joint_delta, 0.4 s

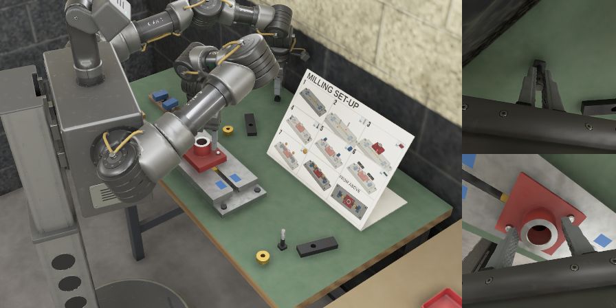R joints 113 -14 -103 113 -64 13 158, 333 72 87, 0 0 -100, 86 -51 0, 64. L joints 100 15 -129 47 -68 32 91, 681 309 46, 0 0 -100, -56 -83 0, 10. Torso joints 696. Base. Camera -38 -1228 1163, 26 73 -64, 94 -34 -1

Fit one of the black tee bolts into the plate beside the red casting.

R557542535514494564460500 L574543532617459478483490 B500500500
